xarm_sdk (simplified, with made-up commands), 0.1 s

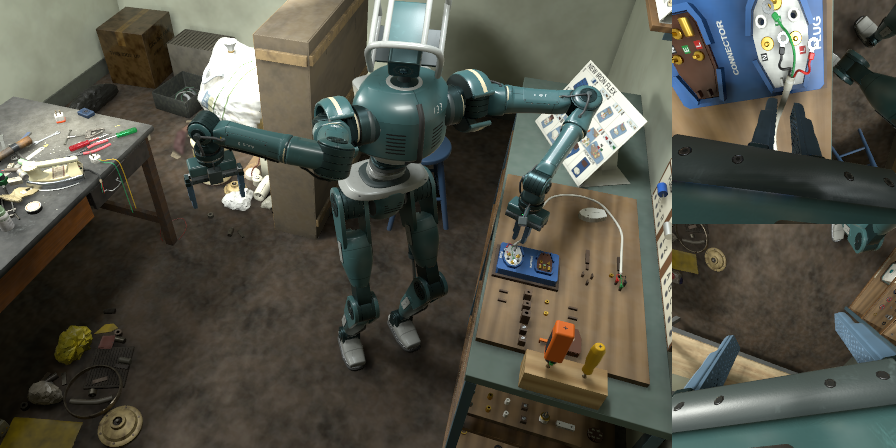R 164 -571 345, 0 0 -100, 0 100 0, 110. L 349 268 76, 1 0 -100, -89 -46 0, 17. Base. Camera 1252 -659 1253, -68 25 -69, 35 94 0
right.set_servo_cartesian([163.6, -571.0, 345.0, 180.0, 0.0, -180.0])
right.set_gripper_position(850)
left.set_servo_cartesian([348.8, 267.9, 75.6, -179.8, -0.4, -62.4])
left.set_gripper_position(130)
base.move(0.0, 0.0, 0.0)

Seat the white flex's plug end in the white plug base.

right.set_servo_cartesian([163.7, -571.1, 345.1, 180.0, 0.0, -180.0])
left.set_servo_cartesian([348.8, 267.9, 65.6, -179.7, -0.4, -62.2])
base.move(-0.1, 0.0, 0.0)
